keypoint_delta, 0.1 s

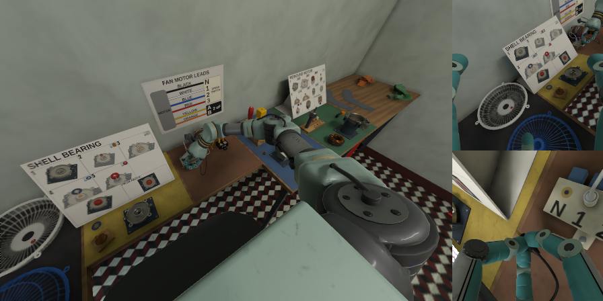R -194 617 464, -58 78 -21, 70 62 35, 2, tips 0 -8 142, 9 -2 145, -9 -1 145. L -568 299 -137, 2 25 97, 98 -21 3, 142, tips 0 82 147, 71 -41 147, -71 -41 147. Base. Head -33 48. Camera 675, 0 74 67, 100 0 0

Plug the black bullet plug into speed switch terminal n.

R480463490528525513538523533t500510494i474492482m525491483 L500500500 B500500500 E501500
